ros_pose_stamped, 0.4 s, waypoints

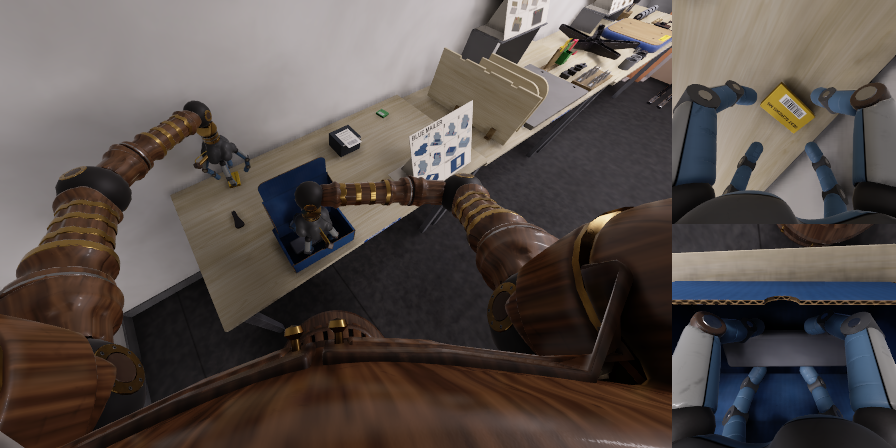R 498 16 32, 7 3 -100, 36 93 5, 79, tips 0 -49 179, 50 0 178, -2 50 178, -52 1 179. L 856 348 53, 0 0 -100, -22 97 0, 102, tips 0 61 179, 61 0 178, 0 -61 179, -61 0 179. Base. Camera 104 -9 811, 49 -7 -87, -15 -99 0
right_pose: {position: {x: 0.4983, y: 0.0163, z: 0.0323}, orientation: {x: 0.182, y: 0.983, z: 0.021, w: 0.032}}
right_gripper: {position: 0.0793}
right_thumb: {thumb_x: 0.0000, thumb_y: -0.0488, thumb_z: 0.1786}
right_index: {index_x: 0.0502, index_y: -0.0003, index_z: 0.1780}
right_middle: {middle_x: -0.0016, middle_y: 0.0501, middle_z: 0.1782}
right_ring: {ring_x: -0.0523, ring_y: 0.0005, ring_z: 0.1786}
left_pose: {position: {x: 0.8558, y: 0.3475, z: 0.0534}, orientation: {x: 0.112, y: -0.994, z: 0.000, w: 0.001}}
left_gripper: {position: 0.1018}
left_thumb: {thumb_x: 0.0000, thumb_y: 0.0608, thumb_z: 0.1788}
left_index: {index_x: 0.0607, index_y: 0.0000, index_z: 0.1785}
left_middle: {middle_x: 0.0000, middle_y: -0.0606, middle_z: 0.1786}
left_ring: {ring_x: -0.0609, ring_y: -0.0002, ring_z: 0.1789}
base: {forward: 0.0000, left: 0.0000, turn_left: 0.000}

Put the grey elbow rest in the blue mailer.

right_pose: {position: {x: 0.5002, y: 0.0152, z: 0.0248}, orientation: {x: 0.182, y: 0.983, z: 0.023, w: 0.033}}
right_gripper: {position: 0.0643}
right_thumb: {thumb_x: -0.0010, thumb_y: -0.0408, thumb_z: 0.1766}
right_index: {index_x: 0.0422, index_y: 0.0037, index_z: 0.1761}
right_middle: {middle_x: 0.0026, middle_y: 0.0401, middle_z: 0.1752}
right_ring: {ring_x: -0.0403, ring_y: -0.0034, ring_z: 0.1755}
left_pose: {position: {x: 0.8561, y: 0.3468, z: 0.0538}, orientation: {x: 0.112, y: -0.994, z: -0.001, w: 0.001}}
left_gripper: {position: 0.1017}
left_thumb: {thumb_x: 0.0000, thumb_y: 0.0601, thumb_z: 0.1787}
left_index: {index_x: 0.0603, index_y: 0.0000, index_z: 0.1784}
left_middle: {middle_x: 0.0000, middle_y: -0.0602, middle_z: 0.1786}
left_ring: {ring_x: -0.0600, ring_y: 0.0000, ring_z: 0.1788}
base: {forward: -0.0001, left: -0.0006, turn_left: 0.000}
